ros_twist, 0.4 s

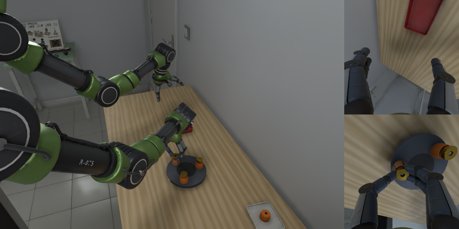R 550 126 67, 8 -11 -99, 54 -83 14, 16, tips 0 -17 144, 12 15 146, -12 16 145. L 688 443 195, 45 16 -88, -89 4 -45, 126, tips 0 75 145, 12 -74 147, -12 -74 147. Base. Camera 204 -536 817, 37 73 -58, 89 -46 -2

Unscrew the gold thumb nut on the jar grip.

right_twist: {linear: {x: 0.000, y: -0.003, z: 0.000}, angular: {x: 0.00, y: -0.04, z: 2.21}}
right_gripper: {position: 0.001}
right_thumb: {thumb_x: 0.000, thumb_y: 0.000, thumb_z: 0.000}
right_index: {index_x: 0.000, index_y: 0.000, index_z: 0.000}
right_middle: {middle_x: 0.000, middle_y: -0.003, middle_z: -0.001}
left_twist: {linear: {x: 0.000, y: 0.000, z: 0.000}, angular: {x: 0.00, y: 0.00, z: 0.00}}
left_gripper: {position: 0.126}
left_thumb: {thumb_x: 0.000, thumb_y: 0.000, thumb_z: 0.000}
left_index: {index_x: 0.000, index_y: 0.000, index_z: 0.000}
left_middle: {middle_x: 0.000, middle_y: 0.000, middle_z: 0.000}
cmd_vel: {linear: {x: 0.000, y: 0.000}, angular: {z: 0.000}}
